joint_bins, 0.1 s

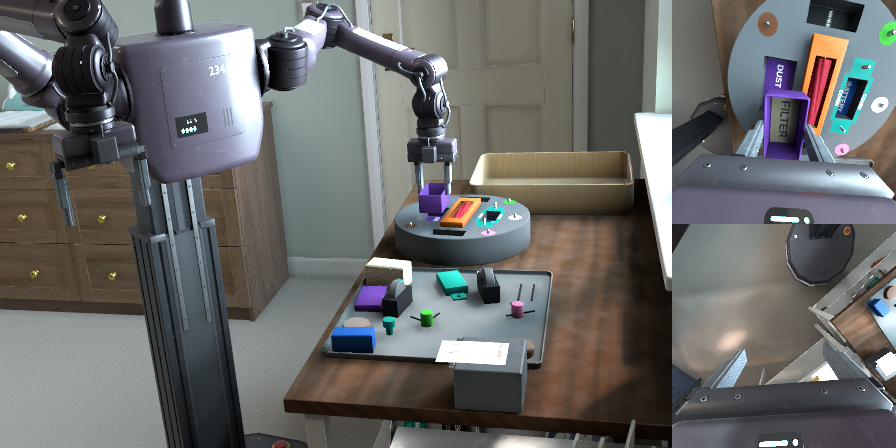R joints -10 134 22 118 -72 41 138, 399 -314 400, 0 0 -100, 0 100 0, 110. L joints 78 133 -102 111 -68 0 13, 121 581 150, 0 0 -100, 81 58 0, 55. Torso joints 758. Base. Camera 1628 -737 778, -78 53 -33, 58 81 -9

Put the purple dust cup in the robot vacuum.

128 128 128 128 128 128 128 255 125 129 125 121 131 133 116 105 128 128 128 128
